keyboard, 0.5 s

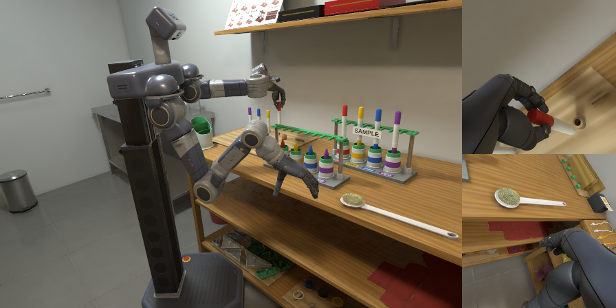R 158 472 844, 0 100 0, 100 0 -7, 96, tips 15 -12 123, 21 106 124, 4 106 125, -13 107 122, -28 104 102. L 241 384 1704, 1 100 0, -81 1 -59, 13, tips 15 -33 124, 24 -60 125, 6 -61 125, -10 -41 57, -22 -41 52. Base. Camera 602, -3 36 93, 100 9 0

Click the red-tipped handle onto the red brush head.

L> a10 r44 s105 e8 x13 ring -1 -1 -1
